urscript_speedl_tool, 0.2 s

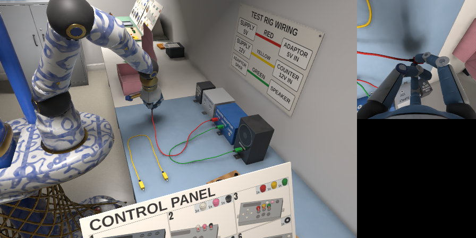R -98 574 859, -2 91 42, 8 -41 91, 15, tips 0 24 114, 11 -1 141, -12 1 142. Base. Camera 669, 2 60 80, 100 -4 0

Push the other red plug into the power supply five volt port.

speedl(in_tool([-0.175, 0.082, 0.019, -0.06, -0.48, 0.91]), a=5)
rq_move(221)
set_thumb([0.000, 0.000, 0.000])
set_index([0.000, 0.000, 0.000])
set_middle([0.000, 0.000, 0.000])
set_base([0.000, 0.000, 0.00])
